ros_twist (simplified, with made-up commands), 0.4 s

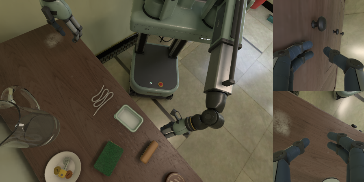R 356 -529 335, 0 2 -100, 26 97 2, 36, tips 0 -27 146, 12 26 146, -12 26 146. L 664 -86 115, 15 -52 -84, -61 61 -50, 20, tips 0 19 145, 12 -20 147, -12 -18 147. Camera 726 -295 759, -37 10 -92, -7 99 14

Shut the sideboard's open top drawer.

right_twist: {linear: {x: 0.000, y: 0.000, z: 0.000}, angular: {x: 0.00, y: 0.00, z: 0.00}}
right_gripper: {position: 0.036}
right_thumb: {thumb_x: 0.000, thumb_y: 0.000, thumb_z: 0.000}
right_index: {index_x: 0.000, index_y: 0.000, index_z: 0.000}
right_middle: {middle_x: 0.000, middle_y: 0.000, middle_z: 0.000}
left_twist: {linear: {x: 0.014, y: -0.012, z: 0.002}, angular: {x: 0.00, y: 0.00, z: 0.00}}
left_gripper: {position: 0.028}
left_thumb: {thumb_x: 0.000, thumb_y: 0.000, thumb_z: 0.000}
left_index: {index_x: 0.000, index_y: 0.004, index_z: 0.000}
left_middle: {middle_x: 0.000, middle_y: 0.000, middle_z: 0.000}
